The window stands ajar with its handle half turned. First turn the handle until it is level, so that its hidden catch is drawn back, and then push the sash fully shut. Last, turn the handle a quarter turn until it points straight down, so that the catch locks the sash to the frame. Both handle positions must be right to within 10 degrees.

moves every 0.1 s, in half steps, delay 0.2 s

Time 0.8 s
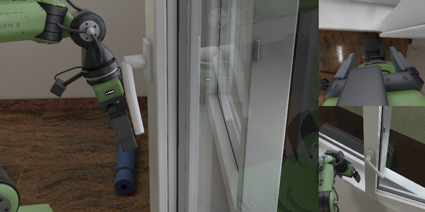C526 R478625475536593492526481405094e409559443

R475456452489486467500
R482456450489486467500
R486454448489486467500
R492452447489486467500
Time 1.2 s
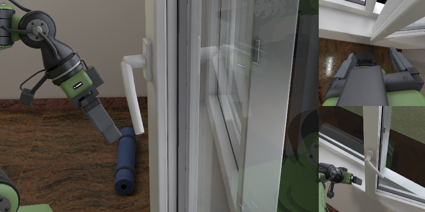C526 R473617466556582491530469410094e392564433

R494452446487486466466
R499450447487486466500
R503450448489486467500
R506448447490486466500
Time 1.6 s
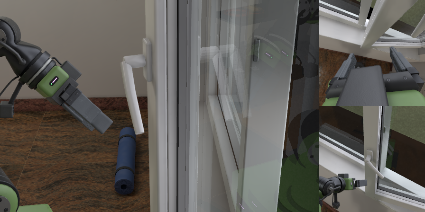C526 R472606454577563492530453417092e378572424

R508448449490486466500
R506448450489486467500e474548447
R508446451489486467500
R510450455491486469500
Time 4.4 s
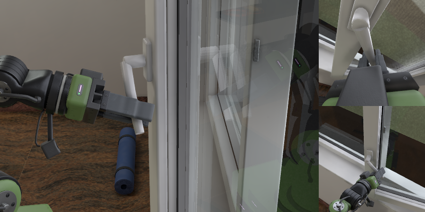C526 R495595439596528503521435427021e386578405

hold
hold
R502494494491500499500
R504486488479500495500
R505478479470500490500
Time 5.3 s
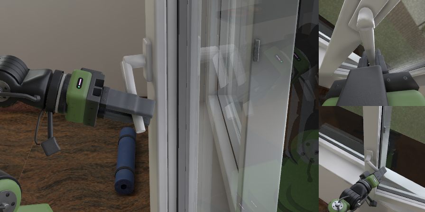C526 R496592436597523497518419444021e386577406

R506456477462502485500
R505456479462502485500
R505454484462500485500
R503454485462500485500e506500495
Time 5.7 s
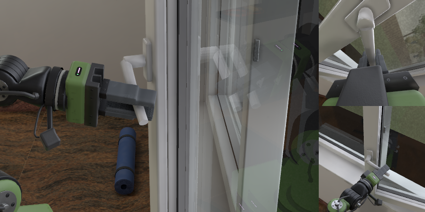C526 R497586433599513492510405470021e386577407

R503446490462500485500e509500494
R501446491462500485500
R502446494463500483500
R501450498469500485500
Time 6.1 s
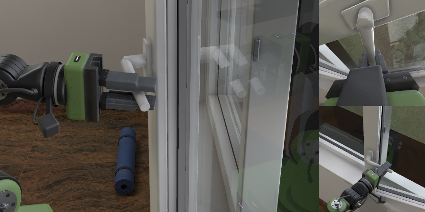C526 R497580431599505490504400494021e387577407

R500456500475500487500
R500464500483500490500
R500468500
hold
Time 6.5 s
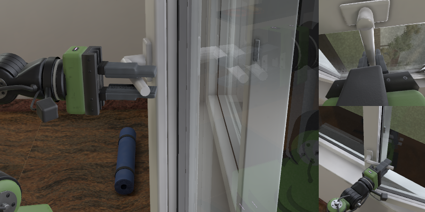C526 R497576431599499490500401510022e387577407

hold
R515468503496502492500
R535470510499508492500
R560472516500514493500
R578476519502518494500
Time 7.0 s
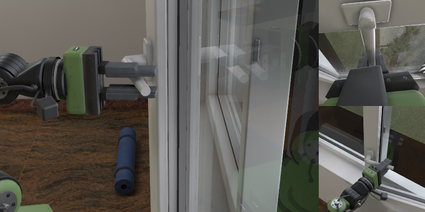C526 R499576431599499489500401511022e390573410

R586474518504520495500
R581476514505518496500
R567478509506516495500
R553480506506512495500
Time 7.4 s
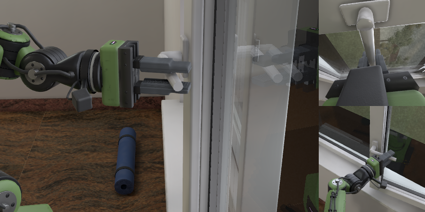C526 R517576436596500473502400508021e406561430

R538480503506508495500
R526484502506506495500
R519484501506506495500
R514486501505504496500
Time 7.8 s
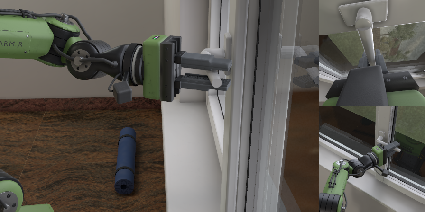C526 R528576437594499466501400505021e417558442

R510486500504504498500
R512486501
R512486501504502498500
hold
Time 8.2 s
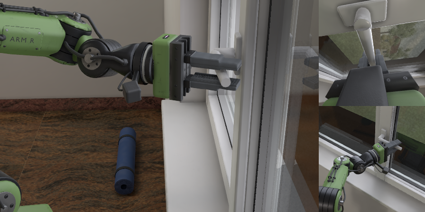C526 R529576437593500463501400504021e419558445

hold
R510500503520500497500
R508512503537500497500
R506526505546500498500
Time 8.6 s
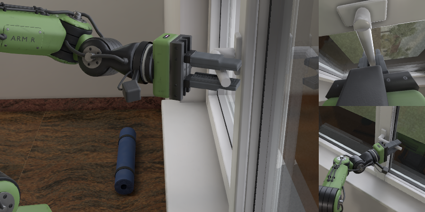C526 R529577437593501463500400497021e419558445

R504536508545498503500
R503546512548498505500
R503548517548498505500
R502546521549496504500
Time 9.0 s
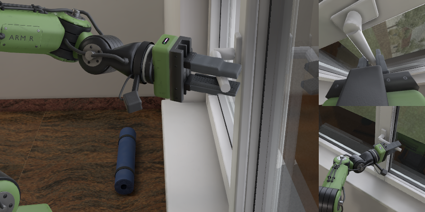C526 R529581437593510465499405469022e419558445

R502546524549496504500
R502544528548496505500
R501542533548496505500
R501540536548496505500
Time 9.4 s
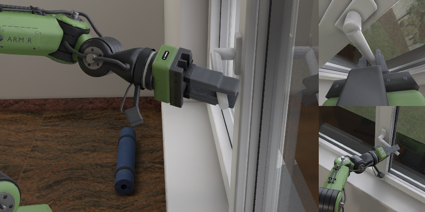C526 R529588440593520469498418442022e418558444

R501536540548496505500
R501534543548496505500
R500530547549494504500
R501528550549494504500
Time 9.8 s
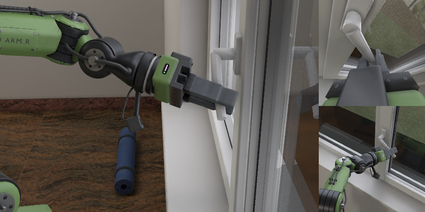C526 R529593443593527475499436423023e418558443

R500524554549494504500
R501520557550494502500e503502490
R499516559549494501500e503502490
R501512560549494501500e501502491
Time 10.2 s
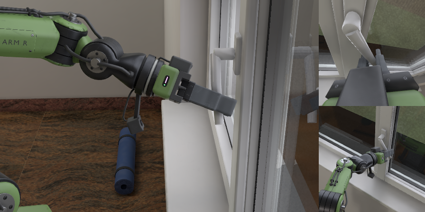C526 R529597449593534485499462408023e417558442

R500506562549494501500e502502494
R500502562549494501500e502502494
R500498562547494500500e500502493
R500492564547494500500e502502494
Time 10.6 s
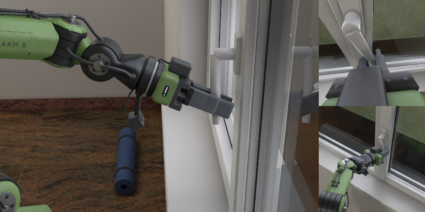C526 R529600455593538495499491400023e417558440

R500488562546494498500e502502494
R500486547531494498500e502502497
Re501502498
hold
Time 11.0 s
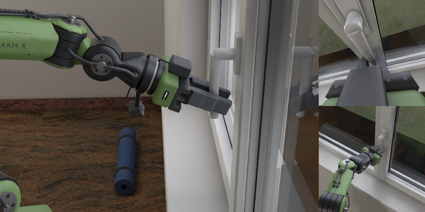C526 R529600461592538504498515401023e417558439

R501488533
R504498532505494496527
R503500520492494497500
R501502508478492499500
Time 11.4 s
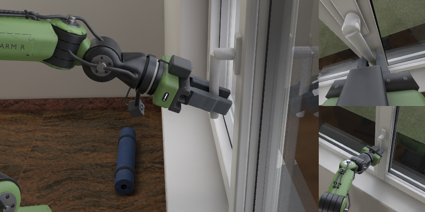C526 R529600461593537504499515401023e417559440

R499502502476494500500
R492502494484498501538
R467502488493498500500
R438500490498498499538
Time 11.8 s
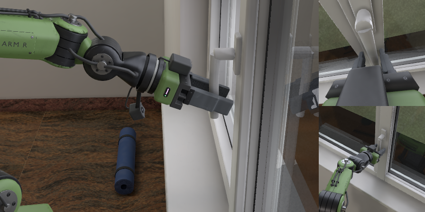C526 R528600462593538502502500400063e416559440

R411498490500500500500
R399498496e444520435
R404500497
R418502497
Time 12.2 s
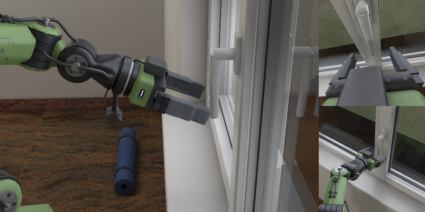C526 R513600460593537502502500400094e406561429

R451502496
R482500497
hold
hold
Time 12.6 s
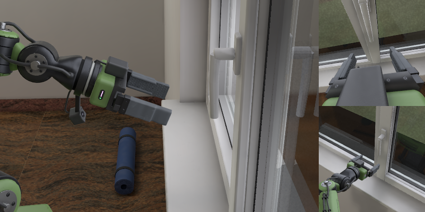C526 R502600460593537502502500400094e400564423

hold
hold
hold
hold
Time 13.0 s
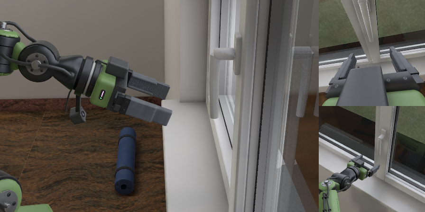C526 R502600460593538502502500400094e400564423

hold
hold
hold
hold
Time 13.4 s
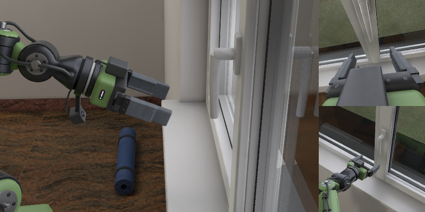C526 R502600460593538502502500400094e400564423

hold
hold
hold
hold
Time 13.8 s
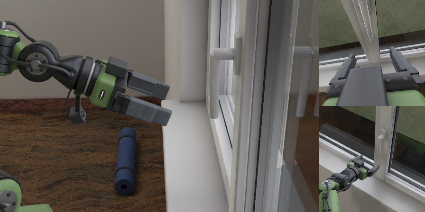C526 R502600460593538502502500400094e400564423

done
